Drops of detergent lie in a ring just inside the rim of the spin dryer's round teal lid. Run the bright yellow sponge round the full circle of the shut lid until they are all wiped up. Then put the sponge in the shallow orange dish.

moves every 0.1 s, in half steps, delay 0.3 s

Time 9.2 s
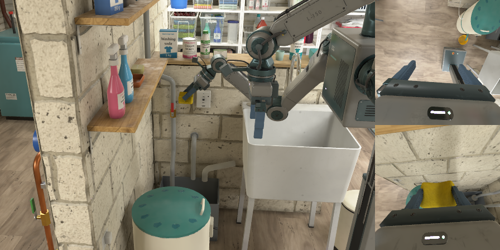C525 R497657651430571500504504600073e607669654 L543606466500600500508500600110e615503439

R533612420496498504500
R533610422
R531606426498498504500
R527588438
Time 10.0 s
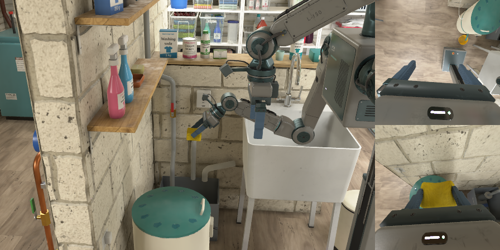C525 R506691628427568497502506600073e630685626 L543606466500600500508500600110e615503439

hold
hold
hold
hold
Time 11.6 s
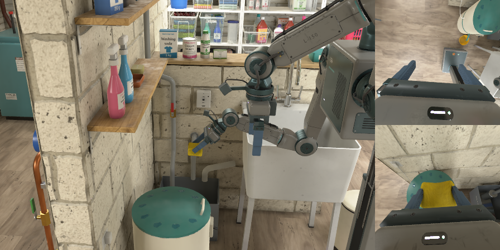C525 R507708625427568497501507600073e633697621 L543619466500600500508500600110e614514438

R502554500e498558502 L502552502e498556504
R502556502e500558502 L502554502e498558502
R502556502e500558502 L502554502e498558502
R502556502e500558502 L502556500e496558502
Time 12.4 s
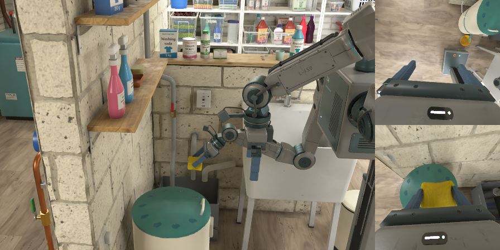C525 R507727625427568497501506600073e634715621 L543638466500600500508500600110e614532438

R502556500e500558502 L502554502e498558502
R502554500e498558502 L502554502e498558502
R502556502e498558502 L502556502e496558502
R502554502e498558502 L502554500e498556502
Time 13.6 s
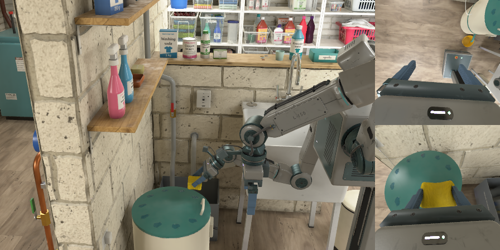C525 R507754625427568497501506600073e634742621 L543665466500600500508500600110e614559438

R502552502e498556502 L502552500e498556502
R502548502e498556502 L502548502e500554504
R502542500e496556502 L502542502e504552506
R500532500e496544502 L502530502e504540506
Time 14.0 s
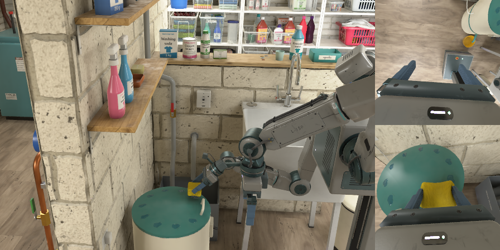C525 R507763625427568497501507600073e633751621 L543674466500600500508500600110e614568438

R500522500e496530502 L502520502e502528504
hold
L502504502
hold
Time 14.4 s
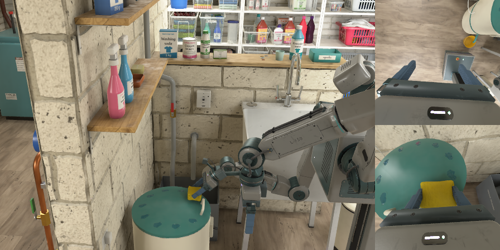C525 R507769625427568497501506600074e633760621 L543681466500600500508500600110e615576439

hold
R502502502
hold
hold
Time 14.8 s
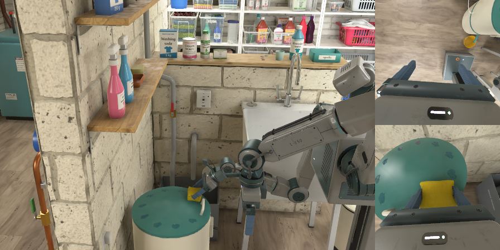C525 R507770625427568497501507600074e633762621 L543681466500600500508500600110e615578439

hold
R498504490500494500500
R492504478504488498500
R488504464506480498500
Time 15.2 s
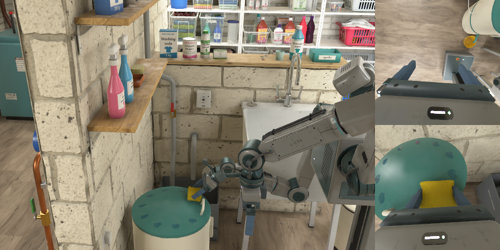C525 R507770625427568497501507600074e633762621 L543682466500600500508500600110e615578439

R483502454508472496500
R479500444508464496500
R477500436508458496500
R477500428508454496500
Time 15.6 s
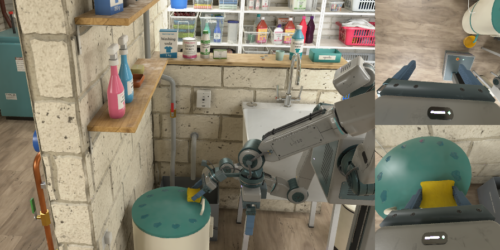C525 R506770622427568493495505600074e632762620 L543681466500600500508500600110e615578439

R477500424506450496500
R477502422506448496500
R479502422504448496500
R481502422504446496500
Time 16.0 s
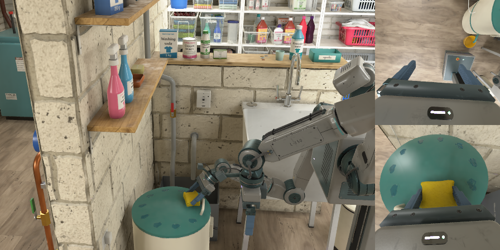C525 R503770612431570482474500597074e626761616 L543682466500600500508500600110e615578439

R485500424504446498500
R495502422504446500500
R509502422506448502500
R529504422508450504500
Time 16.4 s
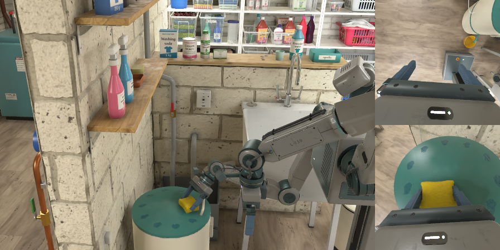C525 R499770600440573466448498586074e619759613 L543682466500600500508500600110e615578439

R545504423510454506500
R551506429510458508500
R549508437510464508500
R531506450508470504500
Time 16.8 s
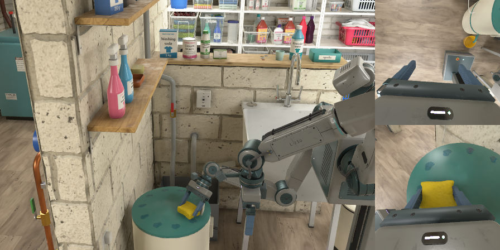C525 R501770589450573454427494568074e614757608 L543682466500600500508500600110e615578439

R512504462504478500500
R496502474502484498500
R490502482502488498500
hold
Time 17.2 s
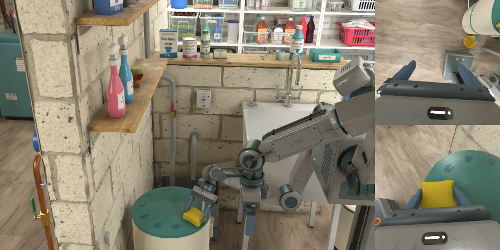C525 R507771579457574449416488553074e617757601 L543682466500600500508500600110e615578439

hold
hold
hold
hold
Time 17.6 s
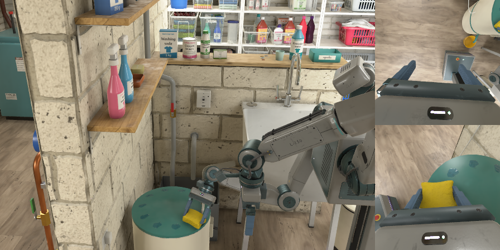C525 R506771576461575447413488548074e614756599 L543682466500600500508500600110e615578439

hold
R492502490500496498500
R480502480502490496500
R464502470502486494500
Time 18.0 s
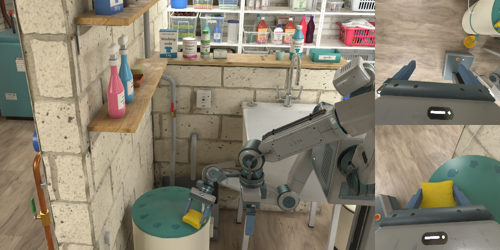C525 R506771576461575447413488547074e614756599 L543682466500600500508500600110e615578439

R450502465504482494500
R427500459504484492500
R405500457504488490500
R384498463504500488500
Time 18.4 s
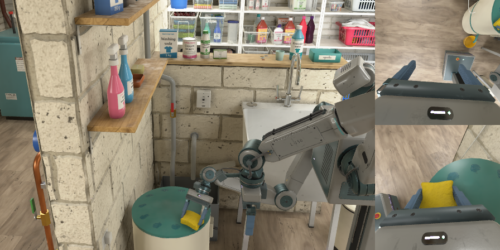C525 R503771573465576446410489543074e610754598 L543682466500600500508500600110e615578439

R368500476504514490500
R362498496502530490500
R364498516502542492500
R376498533500550494500
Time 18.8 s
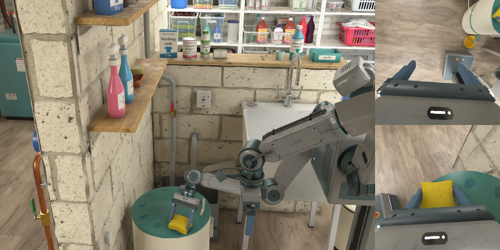C525 R488772567472579446408494538074e595746596 L543682466500600500508500600110e615578439

R391498545500552496500
R405498553500552498500
R417498561500552498500
R425498569500554498500
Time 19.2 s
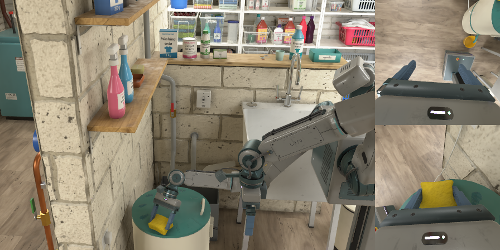C525 R467772568466581453418498557074e578732598 L543682466500600500508500600110e615578439

R431500577498554498500
R439498587498554500500
R447498597498552500500
R457498607496552500500
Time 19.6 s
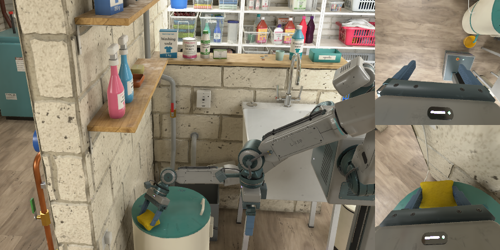C525 R454771577455582464437499577074e570723602 L543682466500600500508500600110e615578439

R467500618496552498500
R484500632494552500500
R502500642494550500500
R524500648492548502500
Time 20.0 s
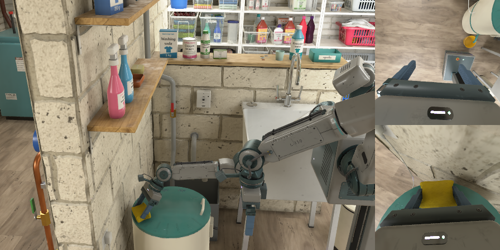C525 R445771592447582477461501592074e564717606 L543682466500600500508500600110e615578439

R546500647492544502500 L502496502
R570500637492542504500
R590500627492538504500
R607502609494534506500
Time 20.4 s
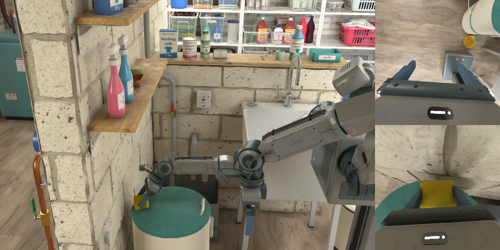C525 R444771613442581488487505599074e565718614 L543682466500600500508500600110e615578439

R621502593494530508500
R635502568496528510500
R645502548498524510500
R650502522500520510500
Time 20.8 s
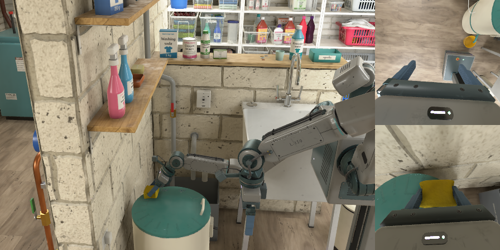C525 R457771632439579497508509599074e578733623 L543682466500600500508500600110e615578439

R652500500500514510500
R650500476502504512500
R641500456504494512500
R623500443506486512500
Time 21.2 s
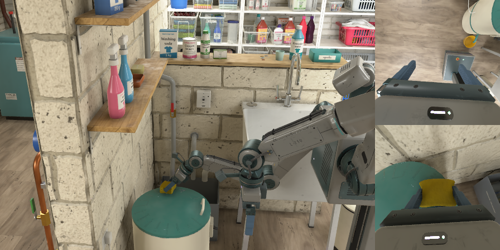C525 R478771640434575505520512597074e599748628 L543681466500600500508500600110e615578439

R603500435506480510500
R577500439506476508500
R555500447506478504500
R536500460506482502500
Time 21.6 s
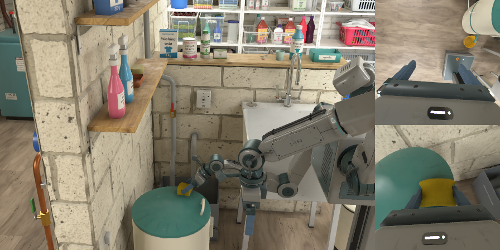C525 R498771635429570505518511598074e621758627 L543681466500600500508500600110e615578439

R520500470504486500500
R510500480502490500500
R504496486500492500500
R504472490
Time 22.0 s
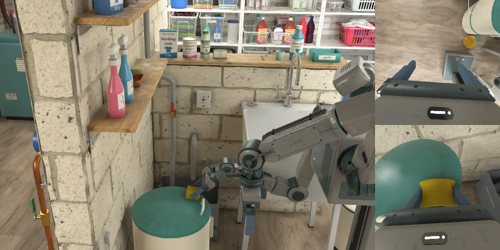C525 R507771628426568500507508599074e632762622 L543682466500600500508500600110e615578439

R504448492
R504446494
R502462498
hold
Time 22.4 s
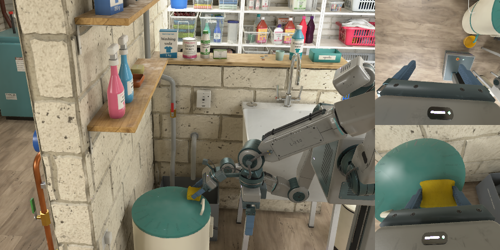C525 R507769626426568498504507600074e633762621 L543682466500600500508500600110e615578439

hold
hold
R502498500
hold
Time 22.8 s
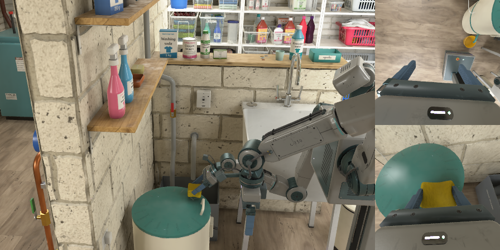C525 R507764625426568497503507600073e631761622 L543682466500600500508500600110e615578439

hold
hold
hold
hold
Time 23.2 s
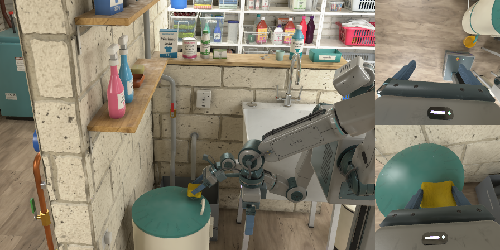C525 R507764625426568497503507600073e631761622 L543682466500600500508500600110e615578439

hold
hold
hold
hold
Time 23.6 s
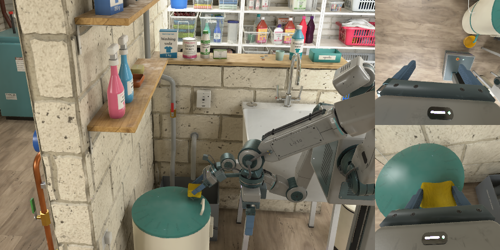C525 R507764625426568497503507600073e631761622 L543682466500600500508500600110e615578439

hold
hold
hold
hold
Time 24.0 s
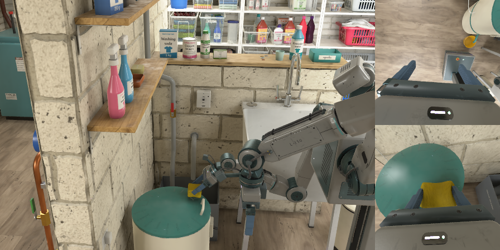C525 R507764625426568497503507600073e631761622 L543682466500600500508500600110e615578439

hold
hold
hold
hold
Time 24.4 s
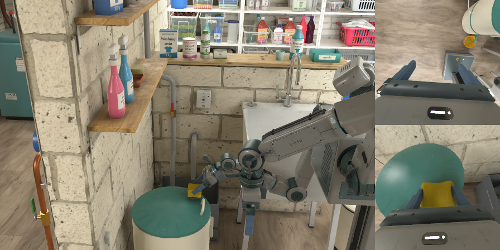C525 R507764625426568497503507600073e631761622 L543682466500600500508500600110e615578439

hold
hold
hold
hold
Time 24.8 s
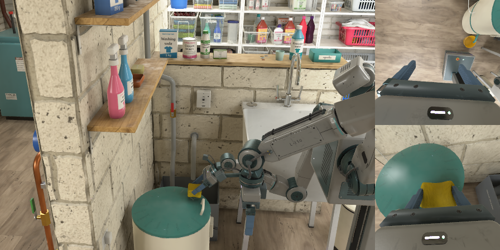C525 R507764625426568497503507600073e631761622 L543682466500600500508500600110e615578439

hold
hold
hold
hold
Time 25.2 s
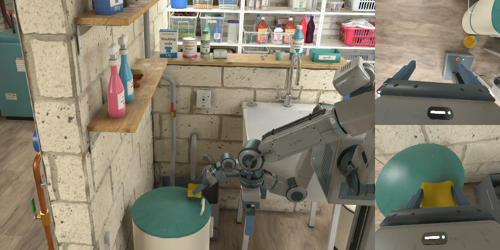C525 R507764625426568497503507600073e631761622 L543682466500600500508500600110e615578439

hold
hold
hold
hold
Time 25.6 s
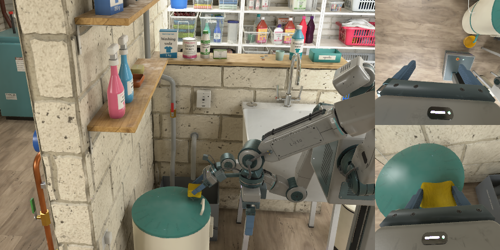C525 R507764625426568497503507600073e631761622 L543682466500600500508500600110e615578439

hold
hold
hold
hold
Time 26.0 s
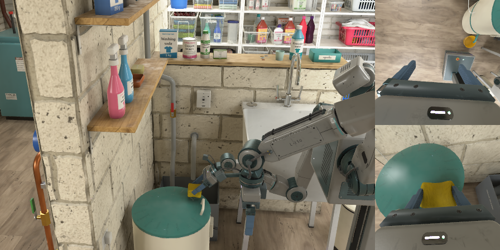C525 R507764625426568497503507600073e631761622 L543682466500600500508500600110e615578439

hold
hold
hold
hold
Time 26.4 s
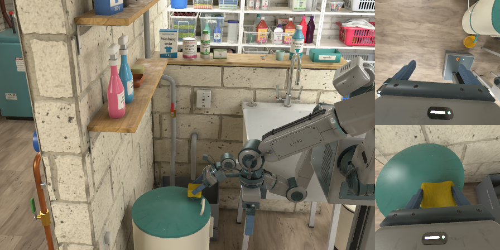C525 R507764625426568497503507600073e631761622 L543682466500600500508500600110e615578439

hold
hold
hold
hold
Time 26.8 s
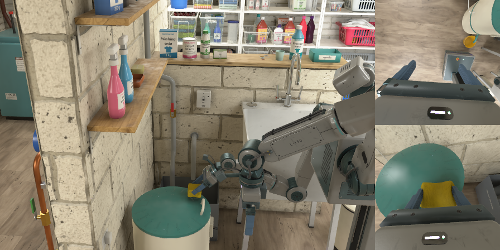C525 R507764625426568497503507600073e631761622 L543682466500600500508500600110e615578439

hold
hold
hold
hold
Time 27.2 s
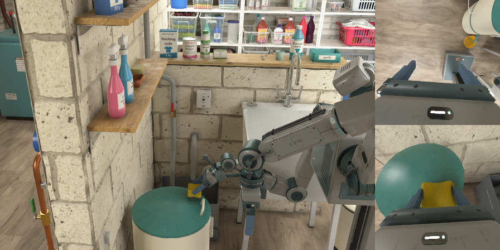C525 R507764625426568497503507600073e631761622 L543682466500600500508500600110e615578439

hold
hold
R500470500
R500440500
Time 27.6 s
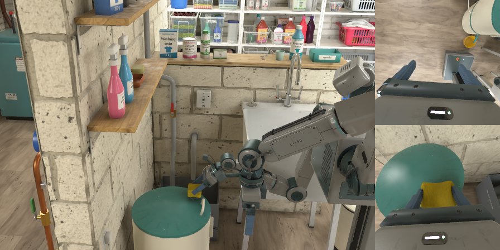C525 R507764625426568497503507600073e631761622 L543682466500600500508500600110e615578439

R492402500502500502500
R486378500
R476362500502502504500
R470356500502504506500
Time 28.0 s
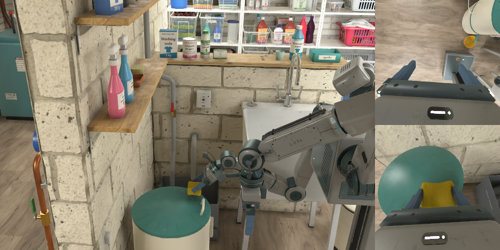C525 R507759625426568497503507600073e630761622 L543682466500600500508500600110e615578439

R466354500504504506500
R464354500504504508500
R464354500504504508500
R464354502504504508500
